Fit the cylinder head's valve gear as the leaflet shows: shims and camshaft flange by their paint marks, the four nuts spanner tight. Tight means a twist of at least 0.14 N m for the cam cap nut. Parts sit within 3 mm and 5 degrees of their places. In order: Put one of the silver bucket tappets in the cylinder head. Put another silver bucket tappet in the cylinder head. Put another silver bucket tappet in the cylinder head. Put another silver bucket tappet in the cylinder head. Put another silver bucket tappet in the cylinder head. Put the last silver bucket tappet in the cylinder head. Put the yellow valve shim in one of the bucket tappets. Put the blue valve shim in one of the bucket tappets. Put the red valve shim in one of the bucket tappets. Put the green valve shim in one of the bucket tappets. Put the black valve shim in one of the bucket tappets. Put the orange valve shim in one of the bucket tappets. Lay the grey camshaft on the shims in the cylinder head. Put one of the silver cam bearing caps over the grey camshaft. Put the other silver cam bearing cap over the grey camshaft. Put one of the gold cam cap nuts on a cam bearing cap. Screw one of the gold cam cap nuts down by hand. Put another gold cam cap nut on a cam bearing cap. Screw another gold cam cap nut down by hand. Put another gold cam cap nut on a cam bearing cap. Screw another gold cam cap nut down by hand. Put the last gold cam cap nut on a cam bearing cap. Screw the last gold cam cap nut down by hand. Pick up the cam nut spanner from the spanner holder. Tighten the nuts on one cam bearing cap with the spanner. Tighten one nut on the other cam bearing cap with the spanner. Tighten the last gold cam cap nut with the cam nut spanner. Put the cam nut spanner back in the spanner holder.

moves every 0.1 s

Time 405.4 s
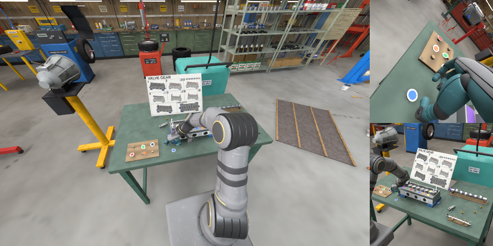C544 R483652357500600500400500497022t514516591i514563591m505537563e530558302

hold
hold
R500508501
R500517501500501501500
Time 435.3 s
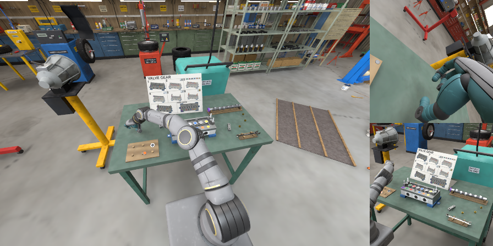C544 R417649386491598520402487516021t514516591i514563592m506536562e506595325

R536498480
R546498469
R553499461
R558500457
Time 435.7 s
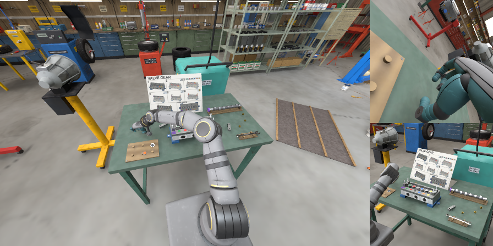C544 R430648378488597520402486510021t514516591i514563592m506536562e522586326

R558501456
R553502460
R546502465
R536503473
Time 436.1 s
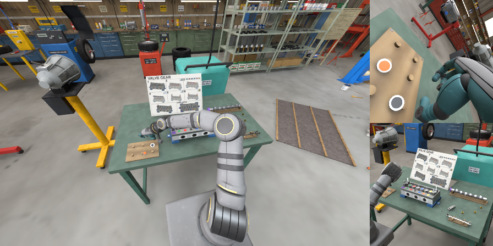C544 R446648366488597520402486510021t514516591i514563592m506536562e537575320

R526503481
R516502489
R508501494
hold
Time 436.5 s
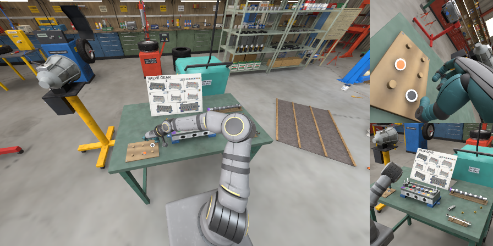C544 R451649362488597519401486510021t514516591i514563592m506536562e542572317

hold
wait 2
R500508502499498500500
R499516504499496500500
R498526506
